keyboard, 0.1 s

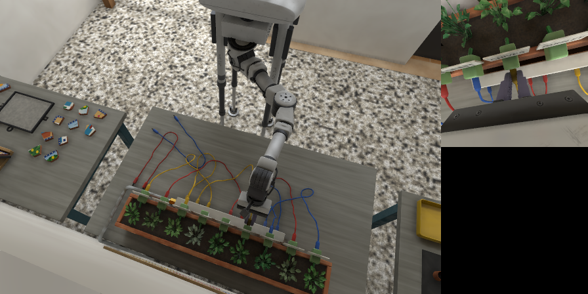R 79 1033 221, -13 91 -41, -94 2 34, 12. Base. Camera 1169, -3 89 46, 100 3 0

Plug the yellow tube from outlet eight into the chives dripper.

> z13
